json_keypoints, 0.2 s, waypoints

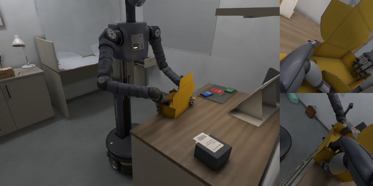R 459 -125 855, -3 16 -99, -25 95 17, 14, tips 15 33 123, 21 62 125, 4 61 125, -13 59 121, -28 58 109. L 482 75 856, 1 -97 -23, -100 0 -6, 96, tips 15 33 110, 21 -125 111, 4 -126 112, -13 -121 113, -26 -118 91. Base. Camera 1060 -906 1442, -65 63 -43, 70 71 -1
{"right": {"points": [462.9, -144.4, 973.5, 463.0, -141.0, 852.4, 454.5, -108.8, 858.0], "thumb": [15.1, 32.7, 122.7], "index": [21.4, 62.4, 125.3], "middle": [4.3, 60.6, 124.8], "ring": [-12.5, 59.0, 120.6], "little": [-27.9, 58.4, 109.5]}, "left": {"points": [480.7, 192.0, 884.4, 424.3, 75.5, 852.9, 540.1, 75.3, 859.8], "thumb": [15.4, 32.8, 110.3], "index": [21.0, -125.5, 111.2], "middle": [3.9, -126.3, 111.8], "ring": [-12.5, -121.1, 112.7], "little": [-26.5, -117.8, 91.5]}, "base": [0.0, 0.0, 0.000]}

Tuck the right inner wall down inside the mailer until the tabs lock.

{"right": {"points": [467.4, -148.1, 971.8, 463.9, -135.7, 852.0, 458.8, -116.3, 855.9], "thumb": [17.1, 48.7, 117.7], "index": [20.4, 48.4, 121.3], "middle": [4.3, 53.6, 122.8], "ring": [-12.5, 58.2, 120.3], "little": [-27.8, 58.2, 109.5]}, "left": {"points": [481.0, 191.5, 862.6, 422.2, 73.9, 841.5, 537.7, 72.9, 841.4], "thumb": [14.8, 31.2, 111.0], "index": [21.0, -125.3, 111.3], "middle": [3.8, -125.9, 111.2], "ring": [-12.7, -121.1, 112.7], "little": [-27.9, -117.0, 92.3]}}
